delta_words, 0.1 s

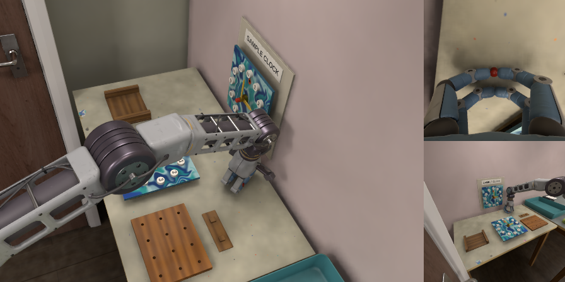R 140 923 702, -11 99 9, -60 0 -80, 9, tips 18 -13 131, 18 12 130, -18 6 130, -18 -6 130. Base. Camera 1723, 5 73 68, 100 -7 0

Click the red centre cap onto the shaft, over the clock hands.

R left 2 up 9 tipaway 0 close 9t500502499i500496498m500498499r500502499
